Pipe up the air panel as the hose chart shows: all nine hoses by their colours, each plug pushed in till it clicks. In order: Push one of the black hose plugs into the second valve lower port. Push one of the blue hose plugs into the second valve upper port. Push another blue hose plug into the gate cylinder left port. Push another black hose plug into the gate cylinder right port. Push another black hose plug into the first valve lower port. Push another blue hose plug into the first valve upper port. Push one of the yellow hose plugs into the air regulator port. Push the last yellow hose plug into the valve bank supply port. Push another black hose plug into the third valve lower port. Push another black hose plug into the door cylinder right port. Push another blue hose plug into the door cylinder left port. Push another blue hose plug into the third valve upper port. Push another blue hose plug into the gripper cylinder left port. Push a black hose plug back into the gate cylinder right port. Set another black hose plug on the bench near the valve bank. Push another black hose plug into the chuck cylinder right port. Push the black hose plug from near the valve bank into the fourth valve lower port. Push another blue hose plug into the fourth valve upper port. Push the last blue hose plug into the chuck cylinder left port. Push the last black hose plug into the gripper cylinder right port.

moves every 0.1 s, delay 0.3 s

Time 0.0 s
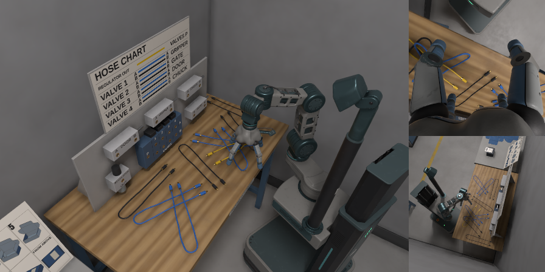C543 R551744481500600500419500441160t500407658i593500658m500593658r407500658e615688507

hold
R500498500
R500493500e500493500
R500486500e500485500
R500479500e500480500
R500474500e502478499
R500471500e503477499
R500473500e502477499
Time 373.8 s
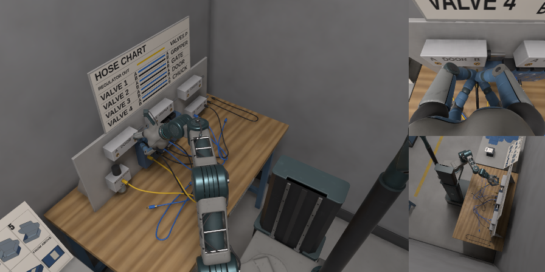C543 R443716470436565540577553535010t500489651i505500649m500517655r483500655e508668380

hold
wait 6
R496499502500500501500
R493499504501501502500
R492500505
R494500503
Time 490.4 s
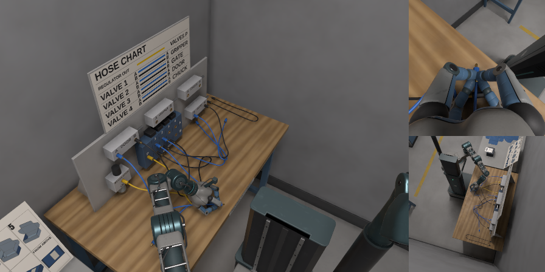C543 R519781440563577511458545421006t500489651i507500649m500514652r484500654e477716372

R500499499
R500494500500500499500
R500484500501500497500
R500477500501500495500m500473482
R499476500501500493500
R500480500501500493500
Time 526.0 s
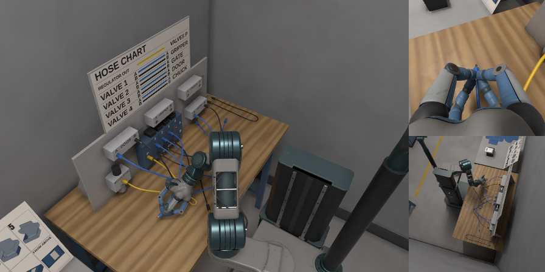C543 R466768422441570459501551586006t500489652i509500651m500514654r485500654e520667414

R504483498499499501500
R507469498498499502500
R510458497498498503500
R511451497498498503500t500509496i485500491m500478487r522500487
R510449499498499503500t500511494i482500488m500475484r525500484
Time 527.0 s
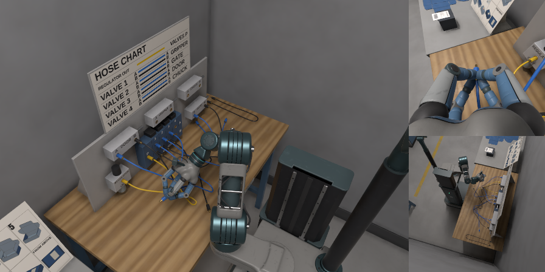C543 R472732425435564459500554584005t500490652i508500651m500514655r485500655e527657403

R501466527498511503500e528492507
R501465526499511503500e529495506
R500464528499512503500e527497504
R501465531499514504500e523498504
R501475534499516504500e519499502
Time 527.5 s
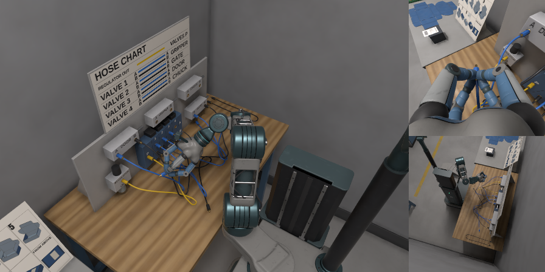C543 R472716437427562470513556582005t500490653i508500652m500514655r485500655e539653406

R501486535499517504500e515499500
R501495536500518504500e509499497
R502500537501518504500
R502503537501519504500
R502504537501519504500
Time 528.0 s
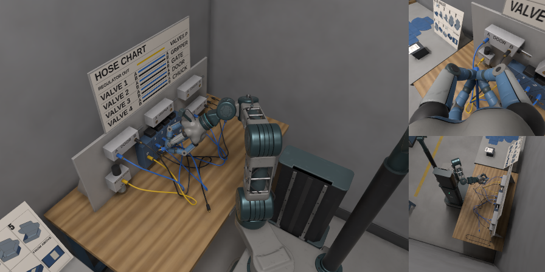C543 R472704456418557491532558575005t500490653i508500652m500514655r485500655e547653407

R501504537500519504500e499500495
R501505536500519503500e498500496
R499510535501519503500
R496515533502519503500
R493520530502519503500
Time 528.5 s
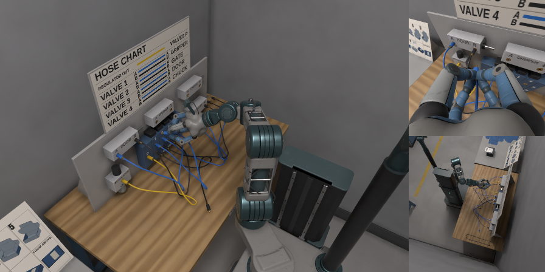C543 R473706478417551522553561558005t500490653i508500651m500514655r485500655e547653405

R493523529502518503500i478500484
R489521525502514502500
R486518521501510501500
R486512514501506500500
R489507509
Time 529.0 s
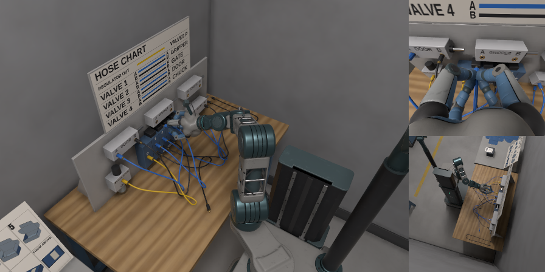C543 R470715493423545545564563544004t500490652i507500651m500513654r486500655e540653407

R493503505
hold
hold
hold
hold
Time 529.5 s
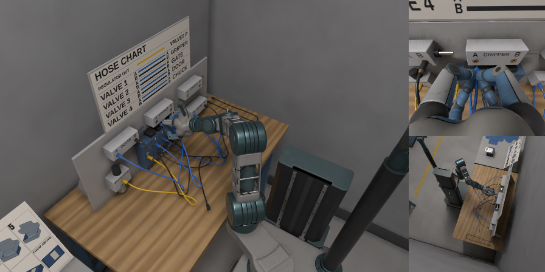C543 R465719498426545549566563541004t500490652i507500651m500513654r486500655e536655411

R500500499502500503500
R500500499505500507500
R500501499506500510500
R499501499506500510500
R499500499504500506500
hold
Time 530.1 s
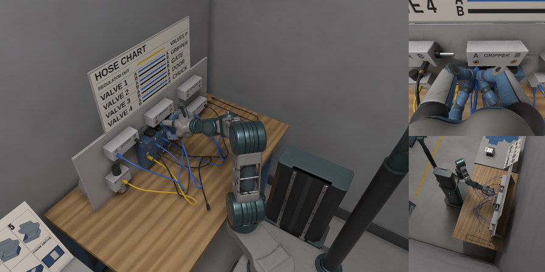C543 R465719498423537552561565544004t500490652i507500651m500513654r486500655e537655413

R500500500501499501500
hold
hold
hold
hold
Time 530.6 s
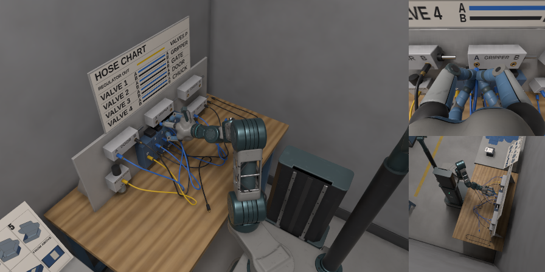C543 R464719498420528553556568548004t500490652i507500651m500513654r486500655e538656417

hold
R498499501
R496499502500500501500
R496500502
R497500502
R497500501
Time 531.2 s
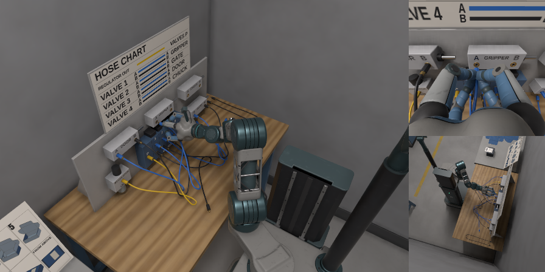C543 R464718498420528553556568548004t500490652i507500651m500513654r486500655e537656417

R497501501
R498501501
R499500501
hold
hold
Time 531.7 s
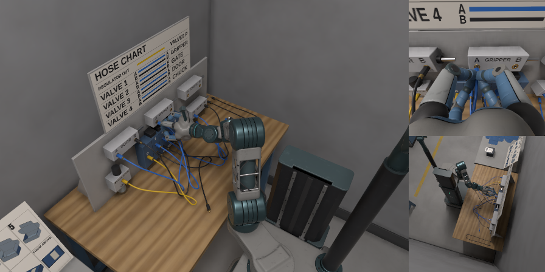C543 R462719499420528553555568548004t500490652i507500651m500513654r486500655e536657418

Rm500471479
R499500501
R497500502
R495499502
R493499504
R492500505
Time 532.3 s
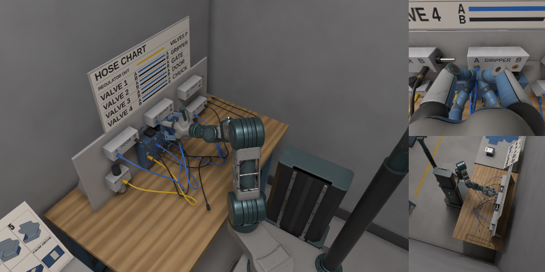C543 R462719499420528553555568548004t500490652i507500651m500513654r486500655e536657419

R492500504
R491500504
R492500504
hold
R495500502
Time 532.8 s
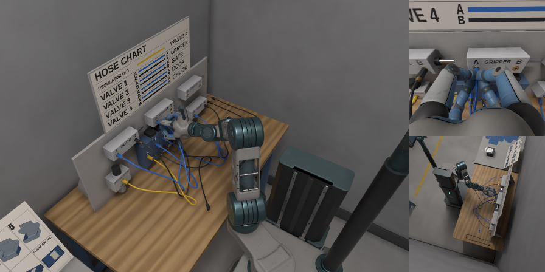C543 R461719500420528553555568548004t500490652i507500651m500513654r486500655e535657419

R496500501
R497500501
hold
hold
R494500501
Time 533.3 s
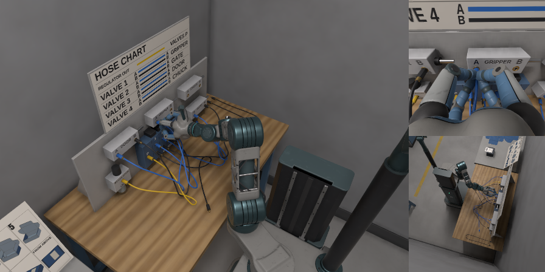C543 R461719500420528553555568548004t500490652i507500651m500513654r486500655e535657419

R492500502
R491500502
R490500502
hold
R491500503
R491500503501499501500
R492500503
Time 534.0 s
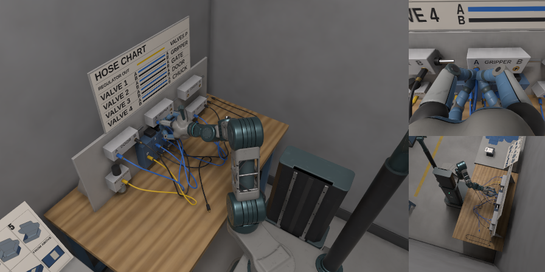C543 R460719500420528553556568548004t500490652i507500651m500513654r486500655e535657419

R494500502
R497500501
R498500501
hold
hold
